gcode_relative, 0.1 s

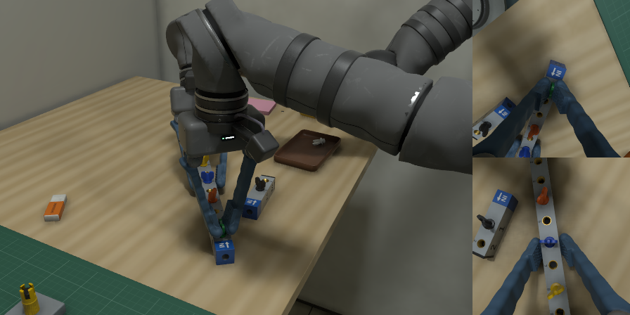R 629 -157 820, -2 50 -86, 100 3 -1, 24. L 624 3 845, 0 0 -100, 98 21 0, 4. Camera 686 507 1207, -14 -88 -46, -99 15 1

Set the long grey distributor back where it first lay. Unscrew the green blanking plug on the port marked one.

T1 G91 G1 X0.0 Y0.0 Z0.0 A0.0 B0.0 C0.0 S0.0
T2 G91 G1 X0.0 Y0.0 Z0.0 A0.0 B0.0 C5.7 S0.0
